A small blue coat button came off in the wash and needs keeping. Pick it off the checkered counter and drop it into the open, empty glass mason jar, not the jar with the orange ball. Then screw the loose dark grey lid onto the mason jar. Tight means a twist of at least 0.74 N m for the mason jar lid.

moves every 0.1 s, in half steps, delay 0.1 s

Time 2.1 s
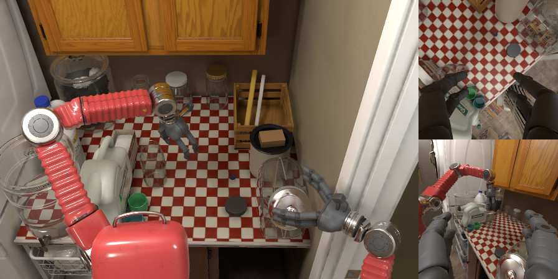C545 R553725419421507561560485579126t518426647i518574647m482574647r482426647e583785335 L475756494515597518569503428081t518552647i518455646m482455646r482545646e391695453

L550564537513496485500t500491494i500510490m500510490r500490490
L550564537515496486500t500491491i500504494m500504494r500496494
L550564537515496486500t500491488i500504498m500504498r500496498
L552564538513496485500t500491489i500503499m500503499r500497499
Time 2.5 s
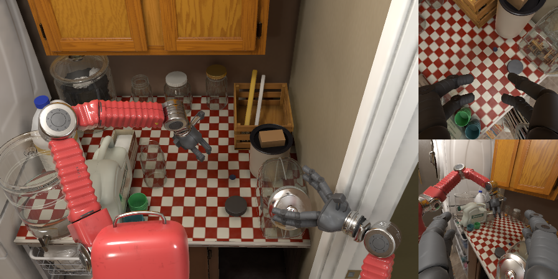C545 R553725419421507561560485579126t518426647i518574647m482574647r482426647e583785335 L487771503523593528572503430056t518541643i518469632m482469632r482531632e399697459

L552566538515496483500t500491494i500501500m500501500r500499500
L550564537515496483500t500495502i500510497m500510497r500490497e550524534
L550562537513496485500t500505504i500501500m500501500r500499500e550534537
L550564539513496485500t500502498e557536534
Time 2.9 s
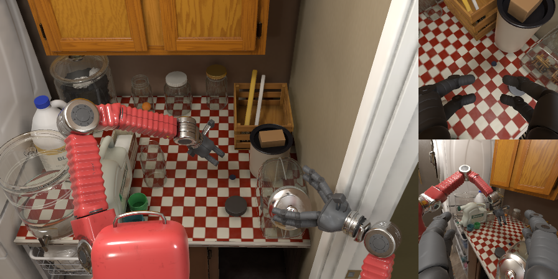C545 R553725419421507561560485579126t518426647i518574647m482574647r482426647e583784335 L498786512532587538574503433042t518530632i518471631m482471631r482529631e411700466

L550564539513496485500t500498495e557542534
L553566539513496485500t500495496
L552564538511498488500
L549568538
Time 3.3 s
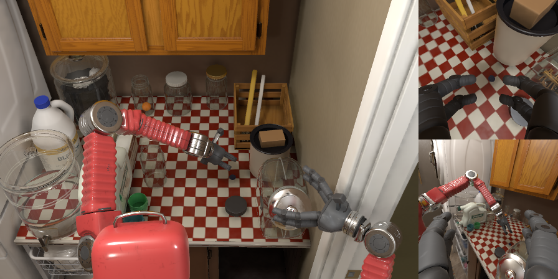C545 R553725419421507561560485579126t518426647i518574647m482574647r482426647e583785335 L510801520539579547576501436041t518530631i518473630m482473630r482527630e424709473

L542568534
L534570528502500497500
L521564518
L509552509
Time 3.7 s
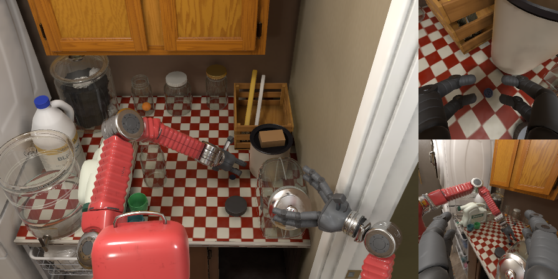C545 R553725419421507561560485579126t518426647i518574647m482574647r482426647e583785335 L521819529542576550577500436039t518528631i518473630m482473630r482527630e436722479

L502534504
L499522502
L498508499
hold
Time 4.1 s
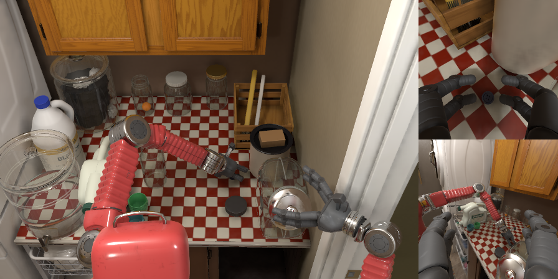C545 R553725419421507561560485579126t518426647i518574647m482574647r482426647e583785335 L523828530542576550577500436039t518528631i518473630m482473630r482527630e439730481

hold
hold
hold
L498496499
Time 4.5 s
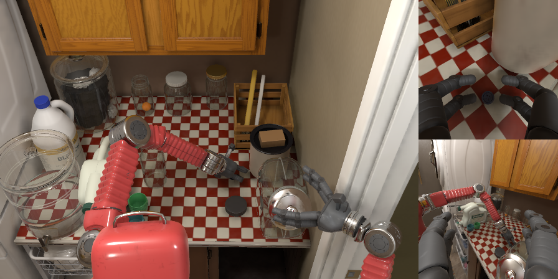C545 R553725419421507561560485579126t518426647i518574647m482574647r482426647e583785335 L523828530542575550577500436039t518528631i518473630m482473630r482527630e438730481

L498494499
hold
hold
hold
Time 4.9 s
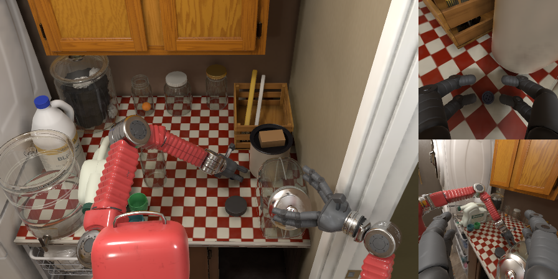C545 R553725419421507561560485579126t518426647i518574647m482574647r482426647e583785335 L523828530542575550577500436039t518528631i518473630m482473630r482527630e438730481

L498498499
L498504496
L498508496
L497508498
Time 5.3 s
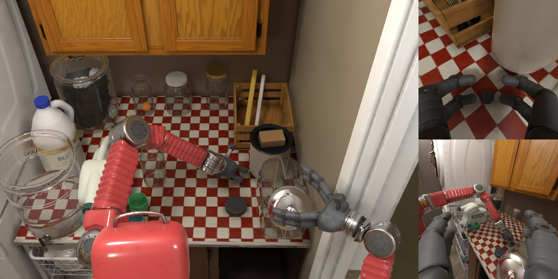C545 R553725419421507561560485579126t518426647i518574647m482574647r482426647e583785335 L522829530542575550577500436039t518528631i518473630m482473630r482527630e438730481

L498506499
L500506500
L500508500
L500508497
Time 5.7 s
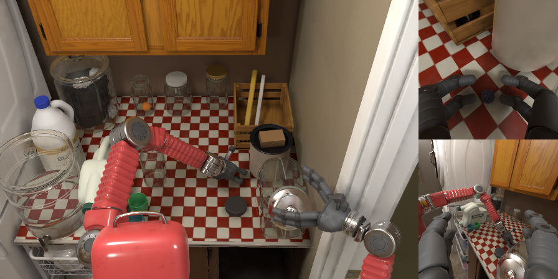C545 R553725419421507561560485579126t518426647i518574647m482574647r482426647e583785335 L522831530542575550577500436039t518528631i518473630m482473630r482527630e438732482

L498508499
L498508499
L498508499
L498508499
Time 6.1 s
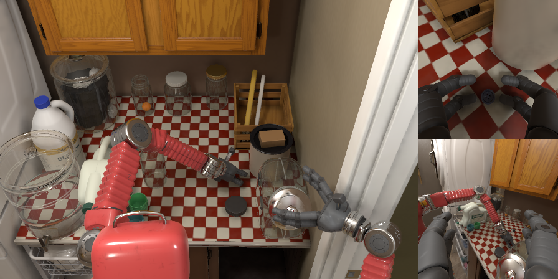C545 R553725419421507561560485579126t518426647i518574647m482574647r482426647e583785335 L522834530542575550577500436039t518528631i518473630m482473630r482527630e439734482

L498496499
hold
hold
hold
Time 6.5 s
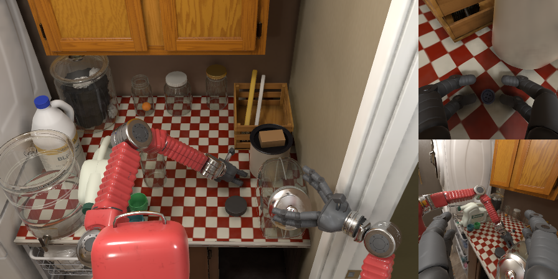C545 R553725419421507561560485579126t518426647i518574647m482574647r482426647e583785335 L522834530542576550577500436039t518528631i518473630m482472630r482528630e439734482

hold
hold
Lt500497500i500502500m500502500r500498500
Lt500494500i500505500m500505500r500495500
